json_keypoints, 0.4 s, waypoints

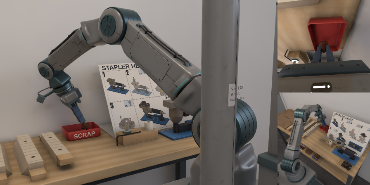R 647 146 69, 0 -43 -90, 100 0 0, 13. Camera -392 457 355, 87 -47 -18, -48 -88 -3
{"arm": {"points": [647.4, 197.3, 177.9, 630.2, 145.9, 69.5, 663.6, 145.9, 69.3]}}

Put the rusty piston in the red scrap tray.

{"arm": {"points": [647.1, 198.9, 172.2, 631.1, 159.8, 58.9, 661.8, 159.9, 58.7]}}
